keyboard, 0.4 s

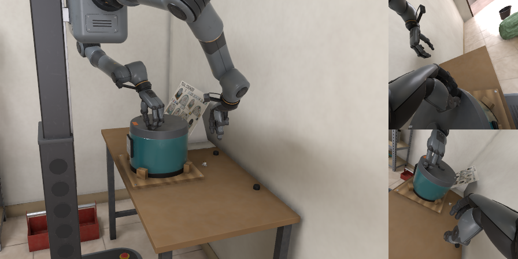R 99 415 1173, 0 100 0, -20 0 98, 42, tips 16 18 124, 26 76 125, 6 76 125, -13 40 66. L -150 447 1326, 0 100 0, -77 0 64, 19, tips 16 -30 123, 25 -67 124, 6 -64 124, -13 -41 64. Base. Camera 682, 1 33 94, 100 -5 0

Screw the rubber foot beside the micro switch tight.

R> x1 L> e3 x15 ring 0 0 -3
